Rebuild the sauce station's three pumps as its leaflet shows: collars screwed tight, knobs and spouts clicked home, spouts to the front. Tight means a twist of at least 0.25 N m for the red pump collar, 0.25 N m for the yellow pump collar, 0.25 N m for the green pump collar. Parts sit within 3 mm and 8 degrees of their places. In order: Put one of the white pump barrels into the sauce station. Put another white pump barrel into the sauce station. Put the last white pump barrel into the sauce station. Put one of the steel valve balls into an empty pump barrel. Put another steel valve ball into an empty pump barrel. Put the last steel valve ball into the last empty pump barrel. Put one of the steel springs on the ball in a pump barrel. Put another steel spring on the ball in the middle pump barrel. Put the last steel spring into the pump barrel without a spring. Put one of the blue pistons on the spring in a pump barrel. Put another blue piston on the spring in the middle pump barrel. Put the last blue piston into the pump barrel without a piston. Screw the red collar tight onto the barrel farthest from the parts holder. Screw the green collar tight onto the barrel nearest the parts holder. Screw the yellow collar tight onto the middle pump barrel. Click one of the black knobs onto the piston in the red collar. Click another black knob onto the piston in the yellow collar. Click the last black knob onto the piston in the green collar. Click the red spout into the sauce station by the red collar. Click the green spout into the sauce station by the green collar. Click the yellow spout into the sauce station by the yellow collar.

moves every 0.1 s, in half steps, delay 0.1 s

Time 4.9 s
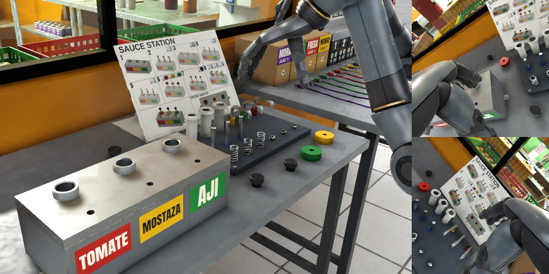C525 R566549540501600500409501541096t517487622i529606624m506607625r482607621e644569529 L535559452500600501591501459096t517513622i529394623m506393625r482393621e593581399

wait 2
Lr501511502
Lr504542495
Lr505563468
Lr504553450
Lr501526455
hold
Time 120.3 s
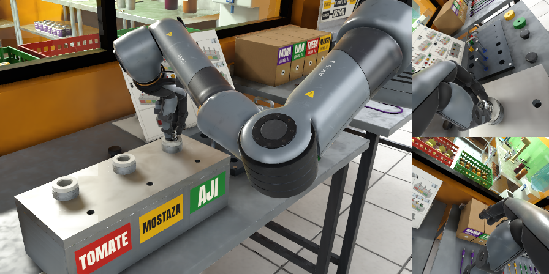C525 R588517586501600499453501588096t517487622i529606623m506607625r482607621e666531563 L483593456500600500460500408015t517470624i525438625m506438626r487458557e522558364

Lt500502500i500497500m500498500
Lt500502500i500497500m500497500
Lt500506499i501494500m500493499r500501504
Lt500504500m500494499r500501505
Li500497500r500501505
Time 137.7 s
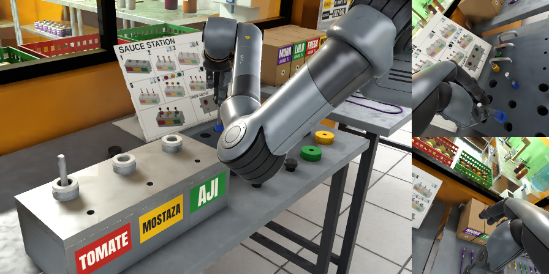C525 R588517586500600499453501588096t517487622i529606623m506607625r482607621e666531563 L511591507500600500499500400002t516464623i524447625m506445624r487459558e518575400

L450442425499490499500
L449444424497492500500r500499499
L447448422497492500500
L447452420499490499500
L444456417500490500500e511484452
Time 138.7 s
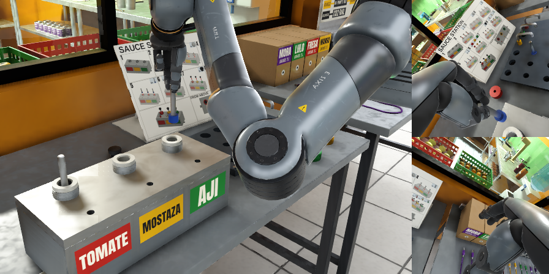C525 R588517586500600499453501588096t517487622i529606623m506607625r482607621e666531563 L482568463500600500517500401002t516464623i524447625m506445624r487458557e521565372

L442500411499490499500
L442504411497492500500
L442506414499492501500
L446506421500492500500
L459504439499492499500
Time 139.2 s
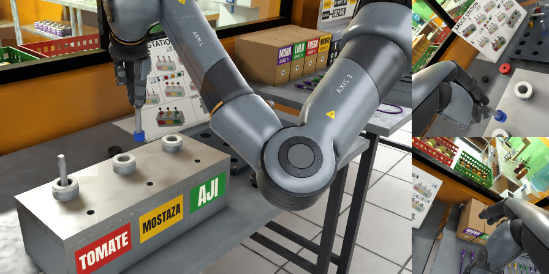C525 R588517586500600499453501588096t517487622i529606623m506607625r482607621e666531563 L466569439500600501525501403002t516464623i524447625m506445624r487458557e527563364

L473502459
L486500480499498501500
hold
hold
hold
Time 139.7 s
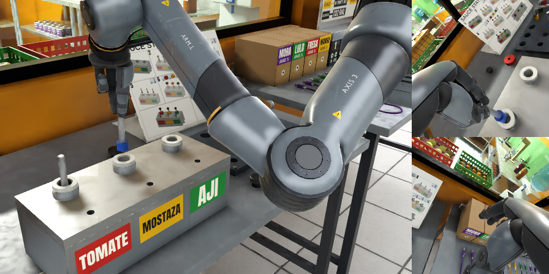C525 R588517586501600499453501588096t517487622i529606623m506607625r482607621e666531563 L460570432500600500528500404002t516464623i524447625m506445624r487458557e528562362

L504514501501500504500
L506528500501500507500
L506530500501500504500e521522501
L503526500
L501532501
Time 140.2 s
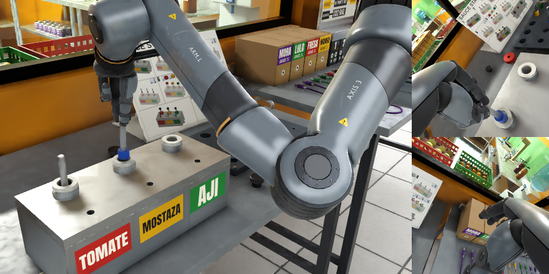C525 R588517586501600500453501588096t517487622i529606623m506607625r482607621e666531563 L461574432497600501528502404002t516464623i524447625m506445624r487458557e532565362

L499536501
L500534500
L501528499
L501516499
L500506500
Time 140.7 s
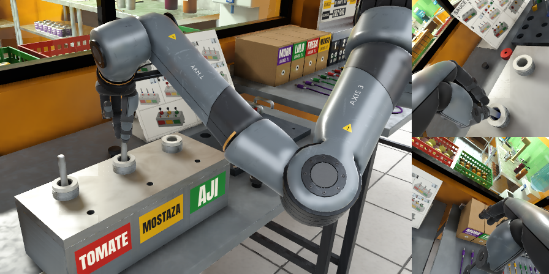C525 R588517586501600499453501588096t517487622i529606623m506607625r482607621e666531563 L461583432497600501528502404002t516464623i524447625m506445624r487458557e535568362

hold
hold
Lt502490497i500505498m500505498r500499500
L500498500t501497499i500502499m500502499r500499500
L500496500t500501500i500499500m500499500r500501500
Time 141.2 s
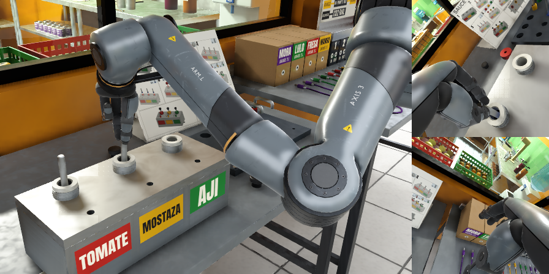C525 R588517586501600499453501588096t517487622i529606623m506607625r482607621e666531563 L461584432497600501528502404003t516464623i524446625m506444624r486457557e535568362

Lt500501500i500499500r500501500
Lt500502500i500498500m500498500
Lt500502500i500498500m500498500
Lt500506500i501492500m500494500r500500502
Lt500510500i501487500m500489500r500501505
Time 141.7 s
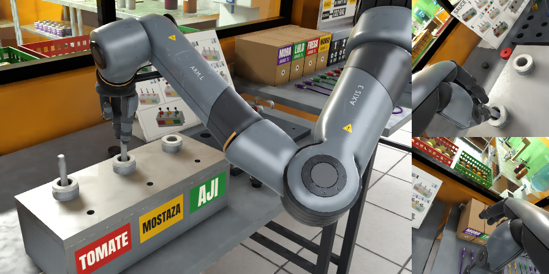C525 R588517586501600499453501588096t517487622i529606623m506607625r482607621e666531563 L461583432497600501528502404008t516468624i524444625m506442625r487458557e535568362

Lt500508500i501488500r500501505
Lt500504500r500501506
Lr500501505
Lr500500504
hold
